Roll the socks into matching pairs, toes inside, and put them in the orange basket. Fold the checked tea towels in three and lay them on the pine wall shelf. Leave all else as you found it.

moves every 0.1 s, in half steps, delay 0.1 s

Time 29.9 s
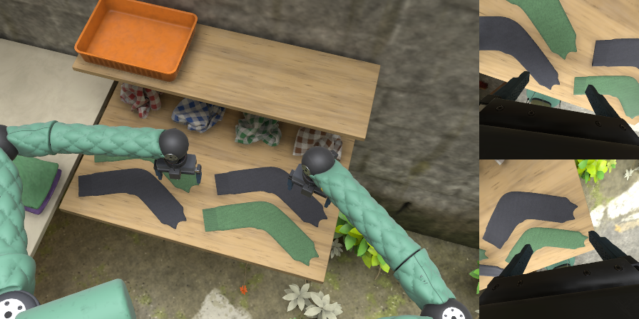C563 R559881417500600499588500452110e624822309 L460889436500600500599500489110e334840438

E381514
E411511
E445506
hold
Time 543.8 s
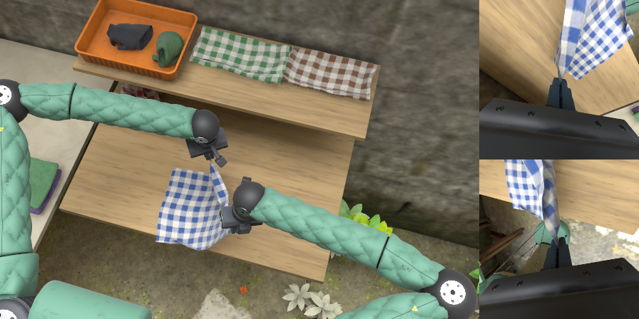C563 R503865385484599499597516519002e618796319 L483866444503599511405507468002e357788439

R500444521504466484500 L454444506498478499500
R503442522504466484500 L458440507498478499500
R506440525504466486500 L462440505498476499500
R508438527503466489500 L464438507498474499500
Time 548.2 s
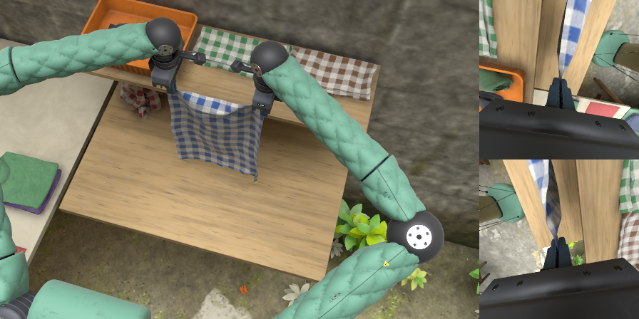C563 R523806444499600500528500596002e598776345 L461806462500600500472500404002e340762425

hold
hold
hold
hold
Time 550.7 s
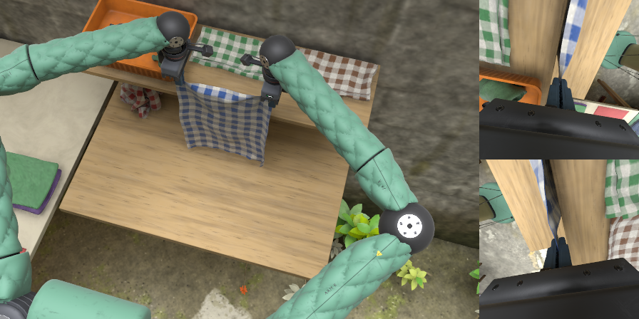C563 R529817458500600500528500596002e596781352 L465817477500600500472500404002e347769430

R498522492504500499500 L498522492e505518509
R493524485506500498500 L493524483504500499500
R491524478506500498500e506512498 L491526478506500498500
R490528474506500498500 L492526473506500498500
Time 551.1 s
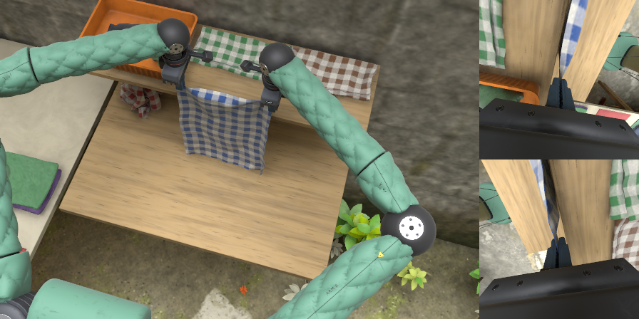C563 R529823458501600502528498596002e598784350 L465823476500600502472502404002e345770430

R489526470 L491526469504500499500
R488526468506500498500 L488528468506500498500
R489526466508500498500 L488528466508500498500
R488526460508500498500 L486526460508500498500
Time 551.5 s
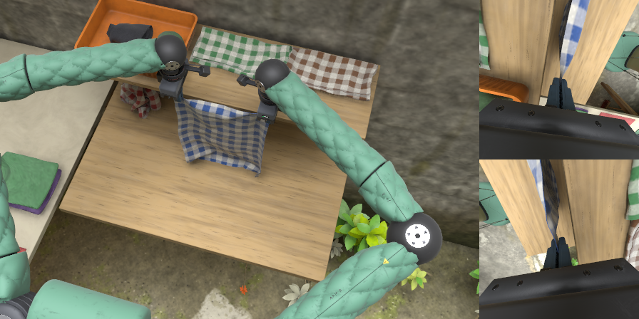C563 R527830452502600506528494596002e601786346 L463830470502600506472506404002e340772430

R484526455508500500500e514514483 L486526454508500498500e485508498
R483526453508500498500 L485528452508500498500e485508498
R485528450506500498500 L483528453506500498500e485512500
R485536450 L483534451e486516502
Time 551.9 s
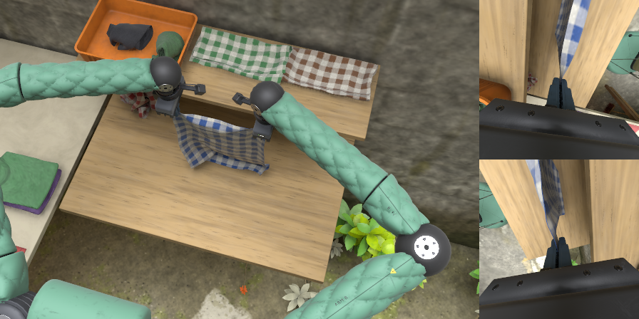C563 R525836443504599512528487595002e605787340 L461836462503599512472512405002e335773428

R483538453 L483538451
R483540451500500500500 L485542450
R482542449 L484544448500500500500
R484546446 L482546447
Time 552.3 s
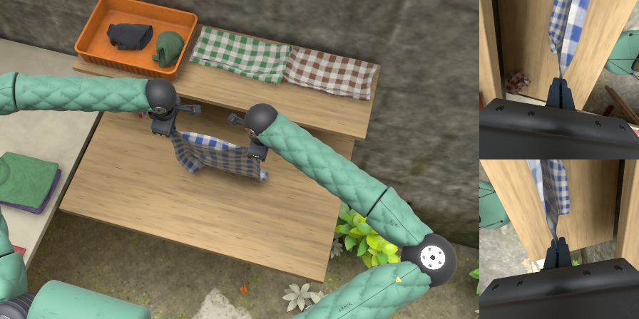C563 R522843434504599513528486595002e609791336 L458843453504599513472514405002e331775428

R481548445 L481546445e493518504
R483548445 L482548447e495518506
R484548446 L484548446e498520507
R482550449 L484550448e499524509
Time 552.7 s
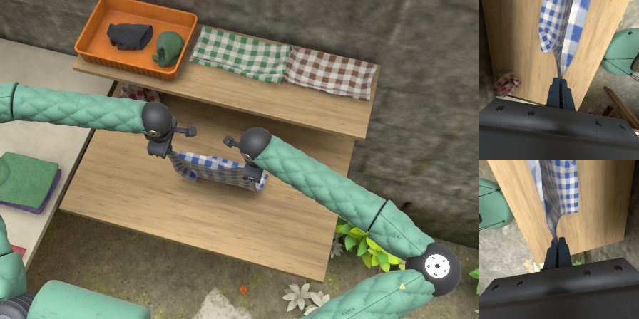C563 R519855422504599514528486595002e612796332 L454855441504599513472514405002e328778428

R483550451498500501500 L485550450e501528510
R485546450496500501500 L483548451496498501500e501526510
R485546450492500502500 L483546451492500502500e501524510
R483546451492500502500 L483544451492500502500
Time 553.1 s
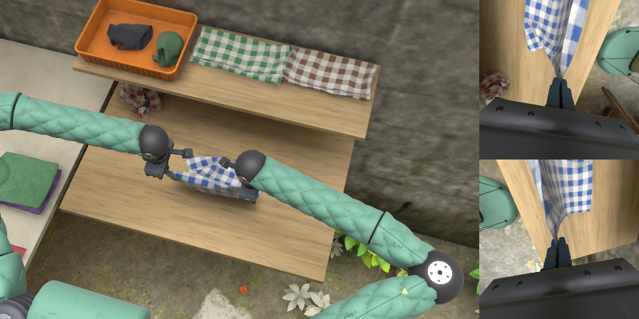C563 R516866412504599512528487595002e614800329 L451866430503599512472513405002e327782429

R483546451492500502500e501520504 L485548450492500502500
R483546451492500502500e501520504 L485548450492500502500
R483546451490500503500e503522503 L483546453492500500500
R483548451490500503500 L483548451490500501500
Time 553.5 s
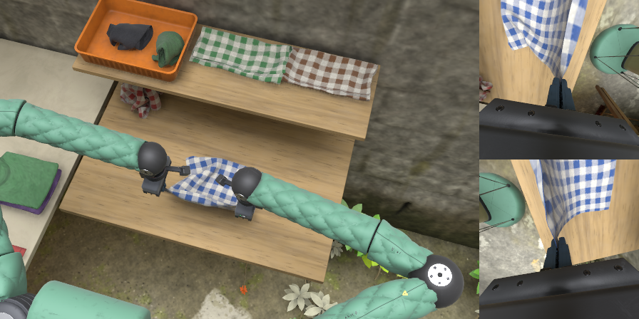C563 R513875403502600508528492596002e615804328 L449875422502600508472508404002e327786430

R484544455492498502500 L484546455492500502500
R489536464494500502500 L489536464494500502500
R492526473496500501500 L492526473496500501500
R493512485 L493512483
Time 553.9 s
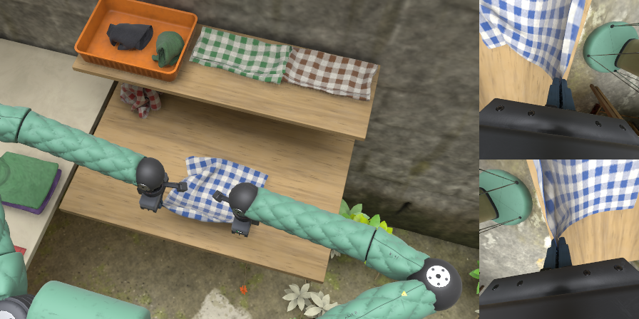C563 R510886393500600501528499596002e616809328 L446886412500600501472501404002e328792432

R496502493 L496504493498500501500
hold
hold
hold
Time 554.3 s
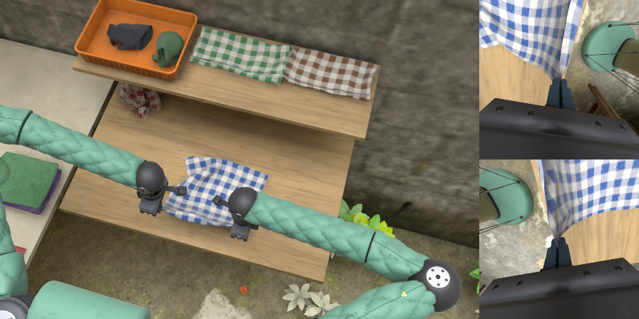C563 R510888391500600501528499596002e616810328 L445888410500600500472500404002e328794433

hold
R498498501
hold
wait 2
R496502489496500501500 L495500489498498501500
